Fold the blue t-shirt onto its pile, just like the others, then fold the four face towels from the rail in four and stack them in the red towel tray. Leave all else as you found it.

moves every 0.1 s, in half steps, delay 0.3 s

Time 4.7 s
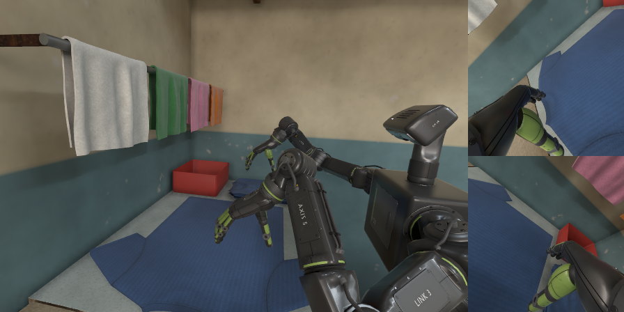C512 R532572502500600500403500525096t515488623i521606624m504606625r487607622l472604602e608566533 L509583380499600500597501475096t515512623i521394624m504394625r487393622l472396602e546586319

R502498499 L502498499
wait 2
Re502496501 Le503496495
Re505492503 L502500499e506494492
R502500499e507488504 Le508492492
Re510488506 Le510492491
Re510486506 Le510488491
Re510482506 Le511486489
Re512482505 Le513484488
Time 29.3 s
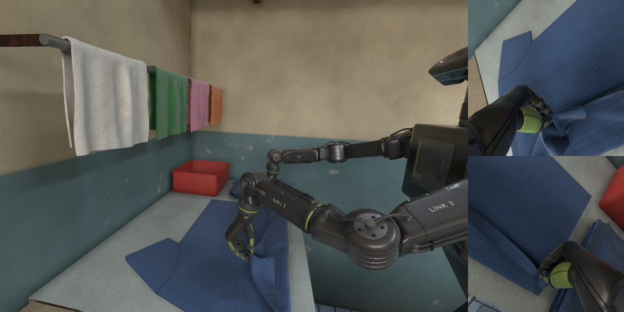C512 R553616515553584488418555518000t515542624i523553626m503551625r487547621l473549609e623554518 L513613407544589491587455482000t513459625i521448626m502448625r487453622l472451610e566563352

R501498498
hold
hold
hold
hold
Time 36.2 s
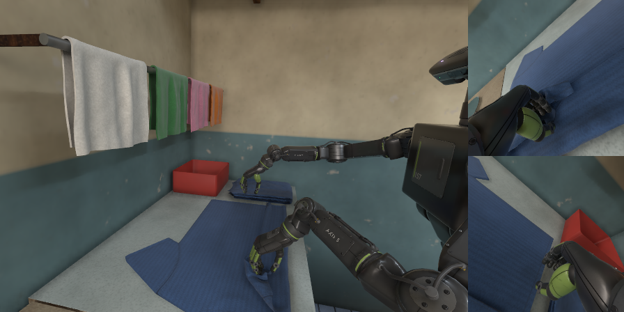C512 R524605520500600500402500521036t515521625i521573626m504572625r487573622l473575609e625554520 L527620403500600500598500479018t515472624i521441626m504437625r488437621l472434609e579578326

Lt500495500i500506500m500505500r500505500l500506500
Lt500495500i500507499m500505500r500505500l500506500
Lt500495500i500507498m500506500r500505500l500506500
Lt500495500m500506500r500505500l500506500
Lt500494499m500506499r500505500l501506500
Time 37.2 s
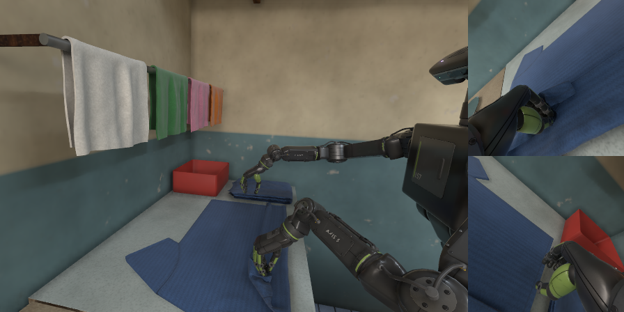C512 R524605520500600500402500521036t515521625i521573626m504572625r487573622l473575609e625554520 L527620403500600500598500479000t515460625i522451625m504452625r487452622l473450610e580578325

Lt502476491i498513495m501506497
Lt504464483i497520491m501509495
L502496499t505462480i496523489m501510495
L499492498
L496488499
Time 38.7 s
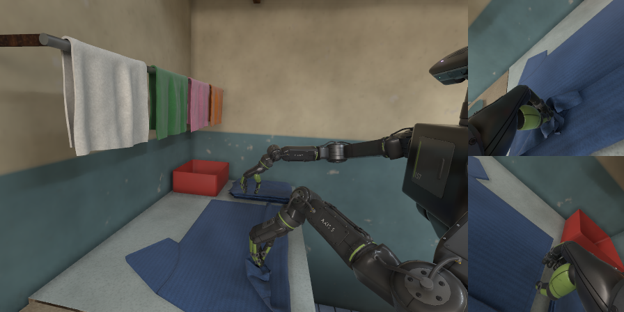C512 R524605520500600500402500521036t515521625i521573626m504572625r487573622l473575609e625554520 L523612403500600500598500479000t514452624i522451625m504454625r488453622l473451610e576574327

hold
L501496498t502487495i498510496m500501499
Lt503477489i498516493m501504497
Lt503477489i498516493
Lt503481491i497515494m501504498
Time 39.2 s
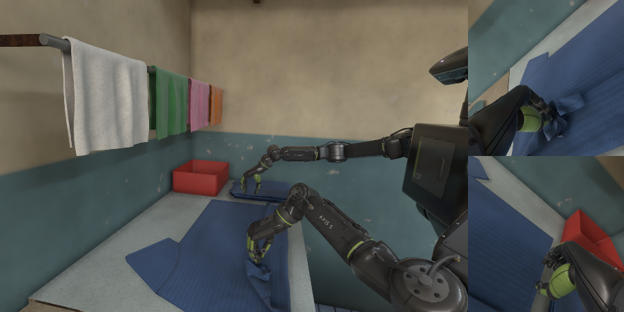C512 R524605520500600500402500521036t515521625i521573626m504572625r487573622l473575609e625554520 L522610403500600501598500479000t515454624i522447626m504452624r488449622l473447610e576574327

Lt503478489i496516493m500505498
Lt504479489
Lt503484492i500516494m500504498
Lt503487495i501514495m501503499
hold
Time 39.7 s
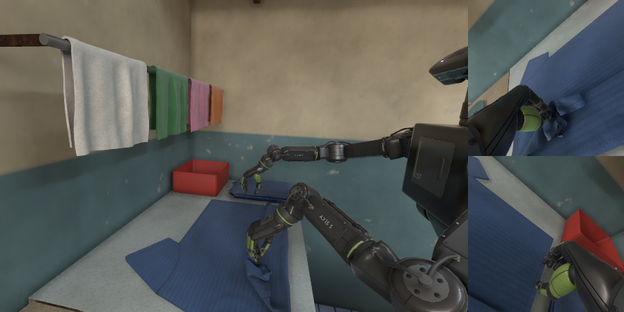C512 R524605520500600500402500521036t515521625i521573626m504572625r487573622l473575609e625554520 L522610403500600501598500479000t513451623i519446626m504452624r488449622l473447610e576573327

Lt503488495i500513495m501502499
Lt502493497i499510496m500501499
Lt502492497
Lt502487494i498512495m500503498
Lt503483492i497514494m500504498
hold
Lt503483492i498515494
Lt504484492
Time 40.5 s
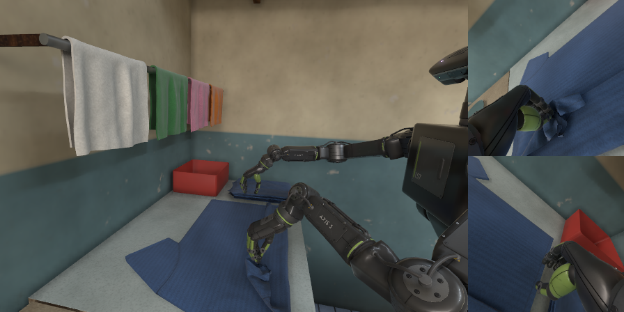C512 R524605520500600500402500521036t515521625i521573626m504572625r487573622l473575609e625554520 L522610403500600501598500479000t514451623i521447626m504452624r488449622l473447610e576574327

Lt504485493i499515494m501503498
Lt503487494i498513495
Lt503485493i498514494
Lt504482492i499516494m501504498
Lt504482491i499516493
Lt503483492
Lt503486493i499515494m500504498
Lt504481491i499517493m500505498
Li498517493
Lt503484492i496514494m501504498
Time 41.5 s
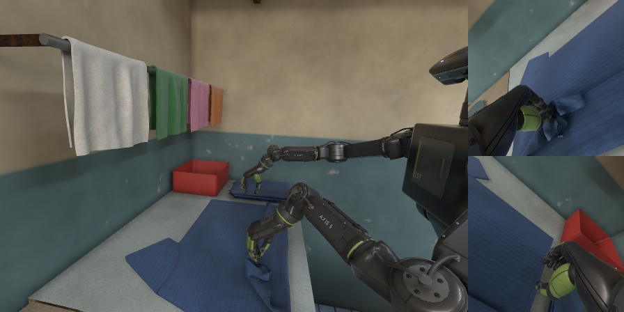C512 R524605520500600500402500521036t515521625i521573626m504572625r487573622l473575609e625554520 L522610403500600501598500479000t514451622i521446626m504451624r488449622l473447610e576574327

Lt502490495i496509496m501503498
Lt503489495i498511495
Lt503483492i497515494m500505498
Lt504479489i497517493m500506497
Lt504481490i497517493
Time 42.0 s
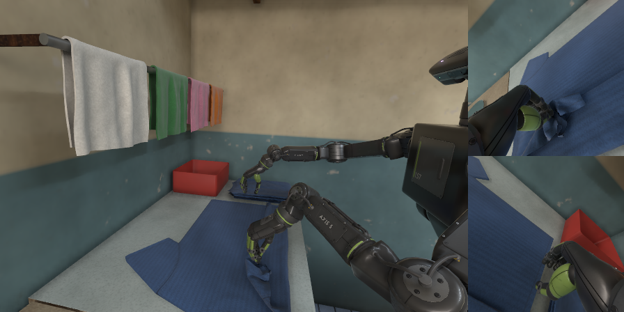C512 R524605520500600500402500521036t515521625i521573626m504572625r487573622l473575609e625554520 L522610403500600501598500479000t515450622i523448626m504451624r488449622l473447610e576574327

Lt504489495i500514495m501504498
Lt504490496i503514495
Lt503492496i502513495m501501499r500499500l499499500
L503498497501500504500t502508501i500495500m500489501r499488501l498490502
L505496495502500508500t501530503i500481501m499475503r499476501l498479502
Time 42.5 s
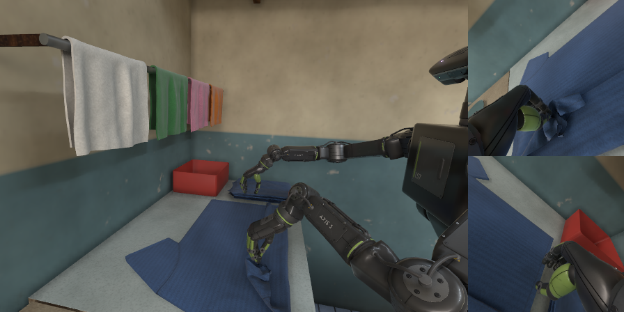C512 R524605520500600500402500521036t515521625i521573626m504572625r487573622l473575609e625554520 L522610403500600501598500479000t514450622i521446627m504451625r488449622l473447610e576574327

L507496494501500510500t501537503i500470500m499465502r500474500l501471499
L509496494501498510500t500533501i499481499m500476500r501483499l502478498
L511496493503500512500t500517499i499487498m501488498r501489499l501487498
L510496491504500514500r500493499l501495499
L510496491502500516500
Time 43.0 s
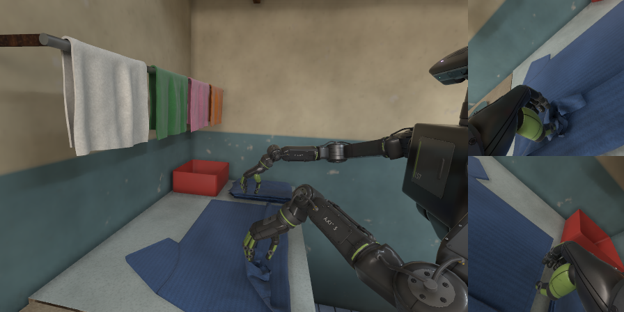C512 R524605520500600500402500521036t515521625i521573626m504572625r487573622l473575609e625554520 L523609403493600501598507480049t515484625i521421627m503419627r487422622l472418610e577574325

L511498493502500516500
L509498495504500514500
L509498495504500514500e507504488
L509498495504500514500e507504488
L509500494502500514500e511506489
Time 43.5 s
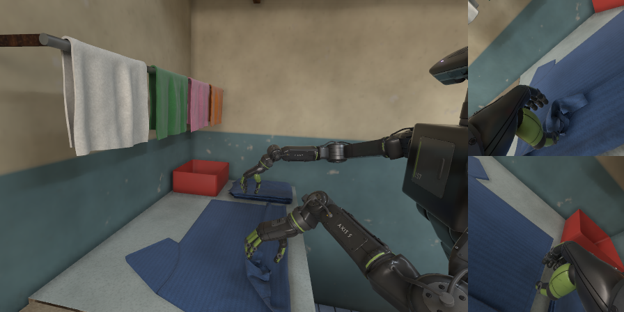C512 R524605520500600500402500521036t515521625i521573626m504572625r487573622l473575609e625554520 L525609401480598504596521480060t515491624i521416625m504416625r487415621l473413609e581577321

L511498495502500516500e514508490
L509502495504500514500
L509512495503500512500
L509522495503500512500
L510530497503500510500
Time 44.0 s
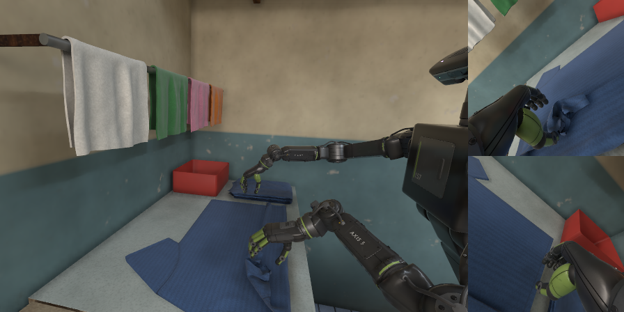C512 R524605520500600500402500521036t515521625i521573626m504572625r487573622l473575609e625554520 L527609400467594507592534481060t515491624i521416625m504416625r487415621l473413609e584578317

L508532498502500508500
L506526498502500506500
L506518498
L503508497
hold
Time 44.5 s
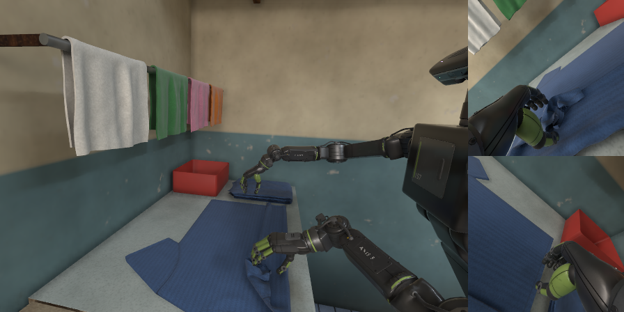C512 R524605520500600500402500521036t515521625i521573626m504572625r487573622l473575609e624554520 L528616400459591509589542481060t515491624i521416625m504416625r487415621l473413609e589583316

hold
L495496497501500502500
L488494493
L481492491
L477494492
L472496497
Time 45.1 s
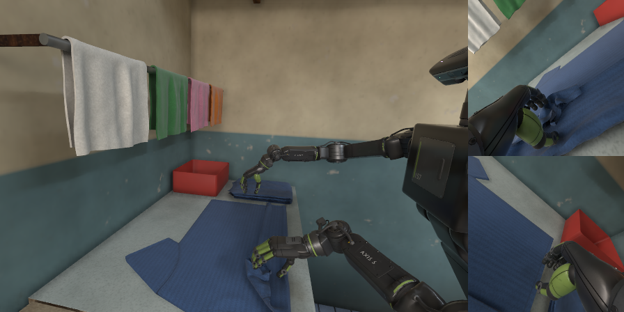C512 R524605520500600500402500521036t515521625i521573626m504572625r487573622l473575609e624554520 L528617400458591509589542481060t515491624i521416625m504416625r487415621l473413609e590583316

L469496502e482490511
L468496504
L468496504
L469498506
L467496507
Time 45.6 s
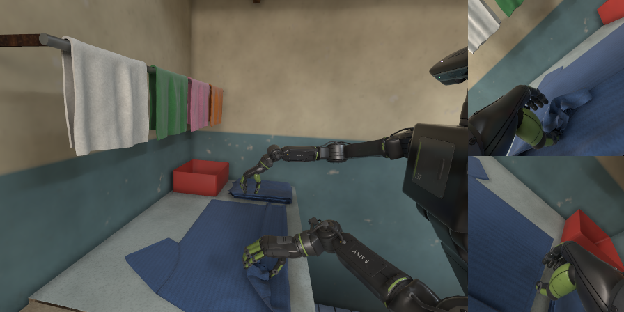C512 R524605520500600500402500521036t515521625i521573626m504572625r487573622l473575609e624554520 L520617399458590509589543481060t515491624i521416625m504416625r487415621l473413609e586581317

L466496505
L467498507
L467498507
L468498504
L468496504
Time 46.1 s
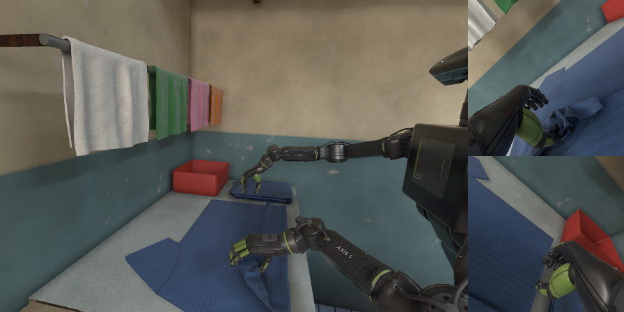C512 R524605520500600500402500521036t515521625i521573626m504572625r487573622l473575609e625554520 L510616401459591509589542481060t515491624i521416625m504416625r487415621l473413609e583580322

L466496505e483490521
L468498504e483490521
L469498506e485492523
L471498506e487494522
L474496505e489494520
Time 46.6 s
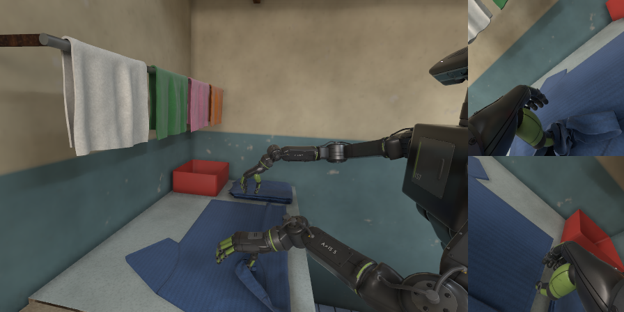C512 R524605520500600500402500521036t515521625i521573626m504572625r487573622l473575609e625554520 L501616403458591509589542481060t515491624i521416625m504416625r487415621l473413609e579578327

L482496503
L487496499
L494498500
hold
hold
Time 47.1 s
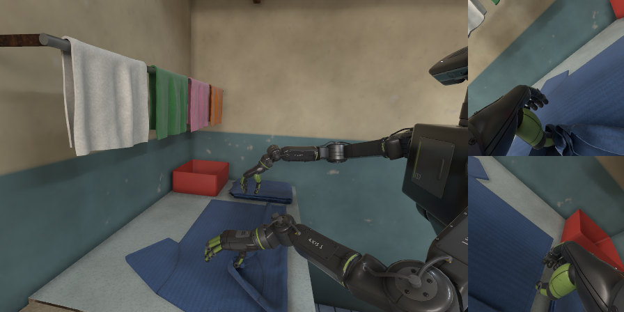C512 R524605520500600500402500521036t515521625i521573626m504572625r487573622l473575609e625554520 L493616405459591509589542481060t515491624i521416625m504416625r487415621l473413609e577577331

hold
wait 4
L498496501
L492496500499500498500
L484498502498500494500
L478498502498498492500
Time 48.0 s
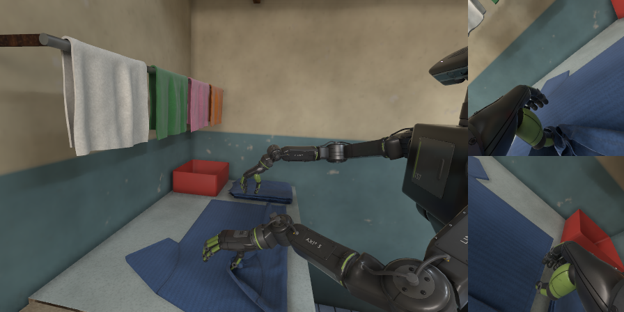C512 R524605520500600500402500521036t515521625i521573626m504572625r487573622l473575609e625554520 L492616405459591509589542481060t515491624i521416625m504416625r487415621l473413609e577577331

L474496503498500492500
L472496503500500492500
L471496501500500492500
L471496501497500490500
L474496503498500492500
